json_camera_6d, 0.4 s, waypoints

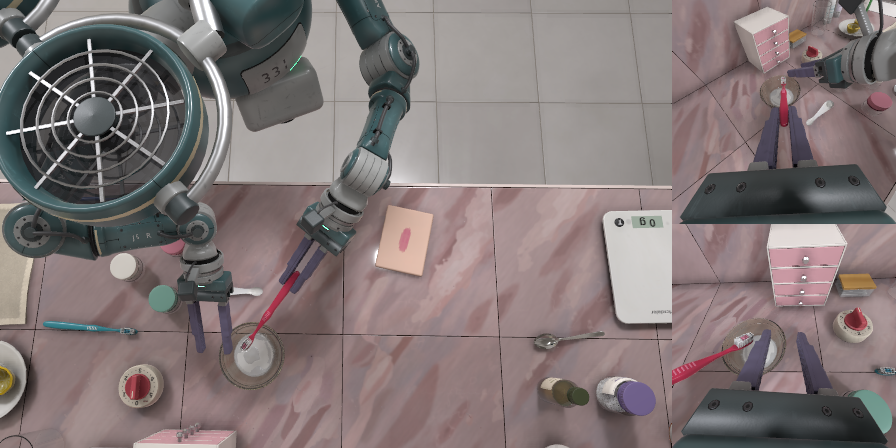R -213 212 897, 3 93 36, -99 -2 14, 38. L -74 95 852, -51 75 43, -78 -61 16, 13. Camera 1012, -2 -23 -97
{"right": {"position": [-0.213, 0.212, 0.897], "rotation": [-0.140, 0.365, -0.920, -0.990, -0.020, 0.142], "gripper": 0.038}, "left": {"position": [-0.074, 0.095, 0.852], "rotation": [-0.378, 0.252, -0.891, -0.776, -0.611, 0.156], "gripper": 0.013}}

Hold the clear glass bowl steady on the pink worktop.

{"right": {"position": [-0.212, 0.212, 0.897], "rotation": [-0.139, 0.366, -0.920, -0.990, -0.019, 0.142], "gripper": 0.038}, "left": {"position": [-0.088, 0.115, 0.848], "rotation": [-0.353, 0.331, -0.875, -0.837, -0.530, 0.137], "gripper": 0.008}}
